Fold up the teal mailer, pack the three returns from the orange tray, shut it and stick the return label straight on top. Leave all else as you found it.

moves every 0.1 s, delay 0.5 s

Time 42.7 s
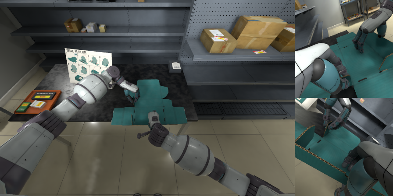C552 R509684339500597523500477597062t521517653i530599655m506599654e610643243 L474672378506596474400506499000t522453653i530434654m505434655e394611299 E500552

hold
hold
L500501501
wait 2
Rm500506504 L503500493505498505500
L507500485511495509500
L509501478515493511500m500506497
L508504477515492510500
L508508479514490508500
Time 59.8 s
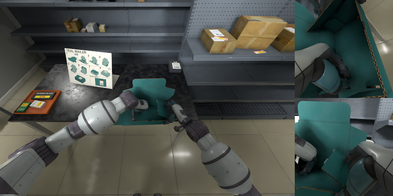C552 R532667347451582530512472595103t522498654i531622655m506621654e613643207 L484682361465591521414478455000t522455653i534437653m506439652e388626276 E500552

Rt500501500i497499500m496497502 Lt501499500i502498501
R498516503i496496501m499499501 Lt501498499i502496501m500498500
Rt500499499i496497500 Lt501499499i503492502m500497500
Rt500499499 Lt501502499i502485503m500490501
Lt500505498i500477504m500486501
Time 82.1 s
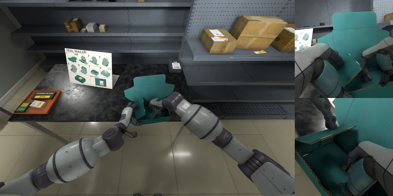C552 R514681355494599487447508584035t521530654i530587655m506585654e615633263 L485666343545579542518537409104t521504654i531379654m506379654e368627235 E500552

R506493503497501500500 L500517504489501498500e497494514
R506477505 Li497504500
R503462506m500511502
R500451504m501486497 Li496504500m496500503
R499451501498500500500m501480496 Li496504501
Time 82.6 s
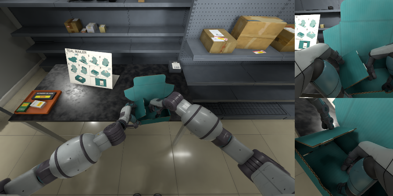C551 R514681356494599487447508584036t521530653i530587655m506587654e615633264 L483667344545583532532518407105t521504654i532378655m508379653e371629239 E500552

R497459501496503503500m500482495 Lm495499504
R494473501494508507500m500491497 Li497506501m498500501
R491484499492511509500 Li497508501m500500499
R489488498492512510500 Li497509501m501500498
R487490499492510512500 Lm501500499
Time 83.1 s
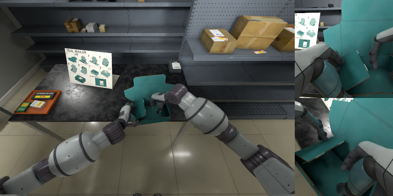C552 R515664356494599485448509585043t521530653i530587655m506600658e618629268 L483667344545583531532518407104t521504654i530378654m509380653e370628240 E500552

R484497500492507513500 Li497510502
R481504500493505515500 Li497511502
R478507500493504516500
R483508500495502513500 Li496512502
R490505501498501507500
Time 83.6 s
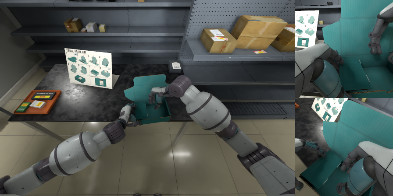C552 R510651354475594476461513591036t521530654i530587655m506587655e614630269 L483669344546584530532516406106t521504654i530376654m505380654e370628240 E500552

Li496513502
Li496513502
R501501501 Li496514502
hold
Li497515502
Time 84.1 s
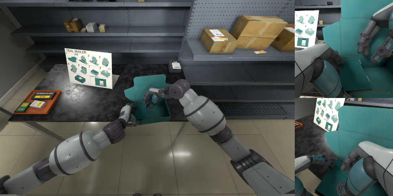C552 R501652353454584469463514592036t521530654i530587655m506587655e609636264 L483669344546584530532516406106t521504654i530377654m506380654e370628240 E500552

R500502501
Li496515502
Li496516502
hold
Li496517503
R499503501
R494511502
R489520503499501500500 Li497517502
R490525503
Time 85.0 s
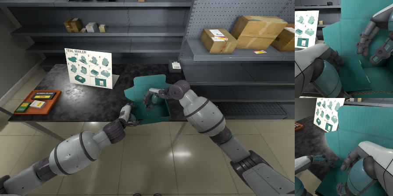C552 R500652353454583470464513592036t521530654i530587655m506587655e609636264 L483668344546584530532516406105t521504654i530378654m506380654e370628240 E500552

R494526503500501500500
R500527503 Li496517501
R502528502 Li496517501
R500528501
R496529500500500499500 Li496518501
R494526500502500494500
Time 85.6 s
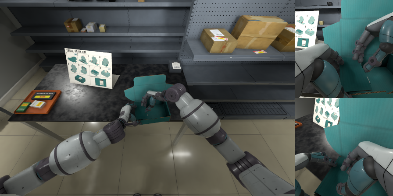C552 R497661354453583470464514592036t521530654i530587655m506586655e605639262 L483668344546584530532516407104t521504654i530379655m506380654e370628240 E500552

R494522501504499490500
R493518500504499489500
R493516500503499491500 Li496519502
R492516499502499493500
R493515500501499495500
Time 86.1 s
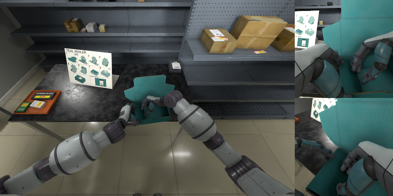C552 R496673354454584470465514593035t521530654i530585654m506586654e604641259 L483669344546584530532516407105t521504654i530379654m506380654e370628240 E500552

R495514498500499497500i500502501
R497512497m500506504
Rm500508505 Li497520502
Ri501502500m499509506
Rm499510506 L501512498494500500500
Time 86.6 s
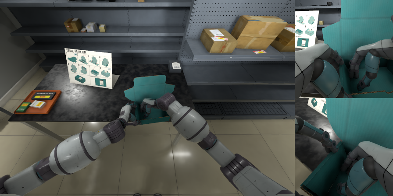C552 R494680355468591476465513593033t521530654i530585654m506583652e599642261 L483669345546584530532516406105t521504654i530379654m506380654e370628240 E500552

Rm499512507 L500509498498500501500i497521503
Rm499513508 L500506497503500502500
R498511497i500502500m499514508 L500502497506500503500
Rm499516508 L499500497507499504500i497513501
Rm499518508 L494501494507493503500i498504500
Rm499519508 L490505490505488502500i499497499e514515477
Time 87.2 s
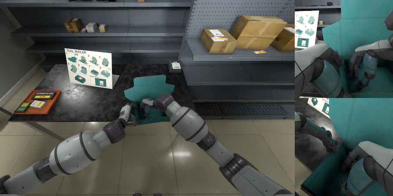C552 R493681355470593477465511593033t521530654i530586655m506581651e598642262 L483669345545584530532517407105t521504654i530379654m506379654e370628240 E500552

Rm499520508 L490509494496489499500i500493499e509509489
R498512497m499521508 L494511502488495495500i500491499e501499507
R497509498i500500501m499522508 L498511508484501493500i501490499e493491518
R496505498m499523508 L499511507484504494500i502491499
R495501497m499524507 L500506505490504496500i502493499
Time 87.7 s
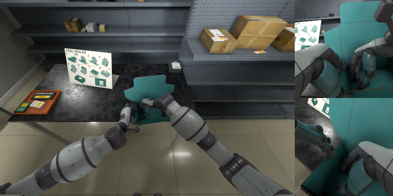C552 R493680355470593477465511593033t521530654i530587654m506581652e598642261 L482668343540582542533530410095t521504654i528397657m506379654e372631233 E500552

R494500497 L500502502i502496499
R493501497i500499500 L502501500499503500500i502497499
R492503498m500512502 L503500501499504500500i502498500
R491504498i500499499 L503501502500506500500i503500500
R490505497i501500499m500505500 L504501502500507500500
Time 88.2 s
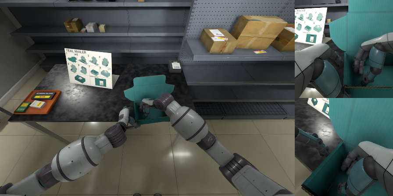C552 R493679354470593477465512593036t521530654i530587655m506587656e598642262 L480673342544585529540510409103t521504654i528382655m506379654e372630236 E500552

R488505496m500501500 L506501502500507500500i505502501
R487505495m500498499 L507501502500507499500i505503501
Rm500495499 L507502501500506499500i506504502
Rm500493498 L507502501i509505502
Ri503501501m500491497 Li510505502
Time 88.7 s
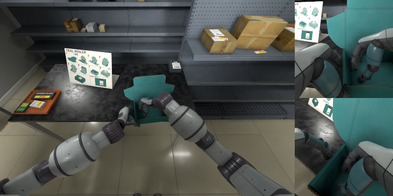C552 R491678354470593477466513593042t521530653i528586654m505599659e596643262 L479673342545586525535509407106t521504654i526377654m506379654e369627238 E500552

Rm500493497 Li511506502
Ri504501501m500495498 Li511506502
Ri504501501 Li509506502
Li509506501
Ri503502501
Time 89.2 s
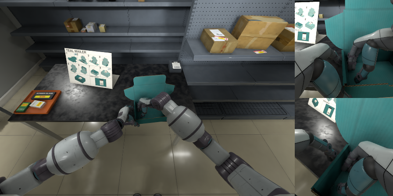C552 R489678354470592477467513593039t521530653i528586654m505593657e595643263 L480673343547585524532508406105t521504654i524377654m506379654e369627238 E500552

hold
Ri502504501 Li507504501
R495503497
R496506498499500500500 L506501501i507503501
R497510499499501500500i502505502 L505501502500503500500
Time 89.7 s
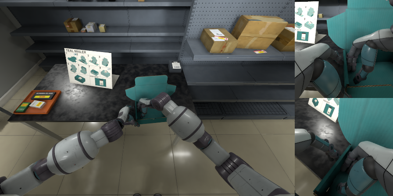C552 R489678354470592476467513593035t521530654i530584654m505586654e595643262 L480673343547585523532508406104t521504654i530380655m506379654e369627238 E500552

R498512500499501500500 L505500503500502500500
R499512500499501500500i502506502 L504499501502500501500
Ri502508501m500502502 L502497498507496502500i505503501
Ri502509501 L501494495513494504500e512515480
R500509497498499500500i501510501m499505504 L502492494516496506500i503501500e510513479
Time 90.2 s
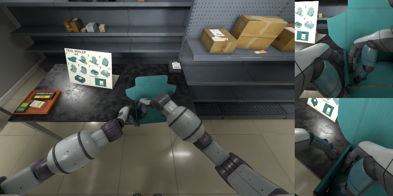C552 R489680354469592477468513594034t521530654i530583654m506586654e595644262 L480673343547586523532508406104t521504654i531380655m506379654e369627239 E500552

Ri501511501 L504492496515502506500i502500500e505506486
R499509498m498505504 L508492501509508503500e496496499
Ri500509501m498506504 L508495506500510500500i495498499e490489513
L505500508492508497500i494498499e488486523
Rm498507504 L501507507486505496500i495498499e489486524
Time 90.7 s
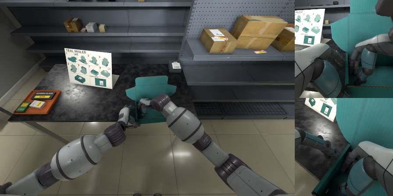C552 R489680355468592478469512594033t521530654i531583655m507584652e594644261 L480671342540584538539522411103t521504654i535382655m506379654e373632233 E500552

Rm498507505 L500511506484502495500e492488523
Rm498508505 L499513505485501496500i497501501e495491518
Li496504501
Rm498508505 Li495509502
Ri502504501 Li494513503
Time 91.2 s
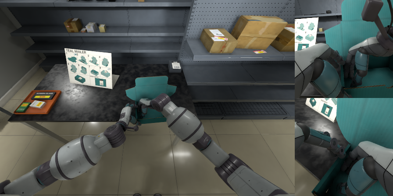C552 R489680355469592478469512594034t521530653i530586654m506584653e594644261 L483669344544583534528523407104t521504654i532379654m506379654e371629236 E500552

L499511502i493514503
Ri502503501m498510505 L498508501496499500500i492514503
L498504499502498502500i492513502
Rm498511505 L498500497508497503500i491513502m502500500
Ri502503500m498512505 L498497495512497504500i491513501
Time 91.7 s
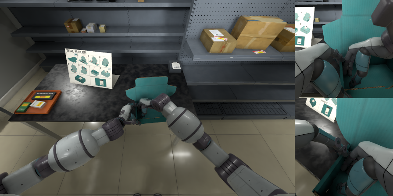C552 R488680355469593479469511594036t521530653i529589655m506584654e594644262 L483670345548584524527512405108t521504654i536371653m506379654e368626242 E500552

R500507499i502503500 L498494495514497504500i491510500e507510479
R501498501497501502500m497513505 L498493495514497504500i493505500
R504488502497501503500i502501500m497513505 L499494497512497503500i497500500
R513479499498501501500m498512503 L501496499507498502500i504493499m499500500
R521473496499500498500i500498500m501500499 L501499499i505492499
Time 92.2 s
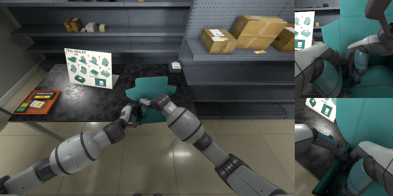C552 R488680355468592478469512594035t521530653i530588655m506583654e594644261 L484670344545584531527520406103t521504654i532382655m505379654e370628240 E500552

R524472492500499496500i498497500m502492497 Li504493499
R527474494503500496500m502491497e525488499
R536479499507505497500m501494498e530490487
R545485503511508499500 L503501501498501502500
R548488504513509500500m500499499 L510498504492503505500
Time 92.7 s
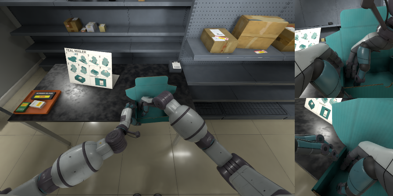C552 R492673354467592477470513595042t521530653i532589655m504597659e596643261 L483667343539579548528539412102t521504654i527385655m506379654e373632230 E500552

R548487504513510499500 L516494507487506508500
R546488504513510499500 L518493509484507510500
R539491495511508499500 L517495509484507510500e509493550
R524496475506504500500 L516498507486507509500e511494546
R511503461 L512504505489505507500e511496533
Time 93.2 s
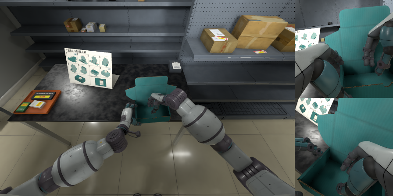C552 R511662354471595491478503597036t521530654i530587655m506587655e610638257 L484667343538580546526538411104t521504654i529380654m506379654e373632231 E500552

R504513459 L506516503493503504500
R502523470 L502519502
R501537489 L499515501
R499538506500501500500 L499505505
R498524518500502500500e489508507 L499501516500501500500
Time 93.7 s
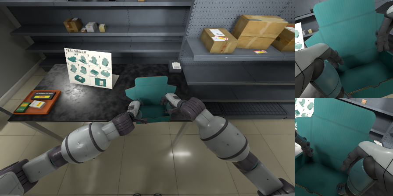C552 R529657347471595511490486598036t521530654i530587655m506586654e625634234 L492666346527595518511516402104t521504654i529380654m506379654e378629256 E500552

R498508523500503500500 L499500525500503500500
R498500526500503500500 L499499529500503500500e501492518
R498500525500503500500 L499500529500503499500e501492517
R498500524500503500500 L499500529501503499500t500500499e502492517
R498501524500504500500 L498501528500503500500
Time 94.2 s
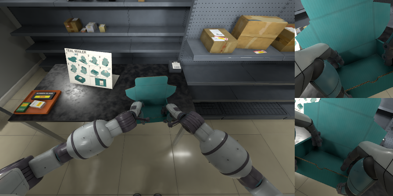C552 R529671344471595511491486599036t521530654i530587655m506586654e624637226 L493671349526595516509514401104t521504654i529380654m506379654e380630258 E500552

R498500525500504499500 L498500528500504500500
R498500521500503500500 L499500524
R499500512 L499500514
R500495502 L500494503
R500479495 L500479496
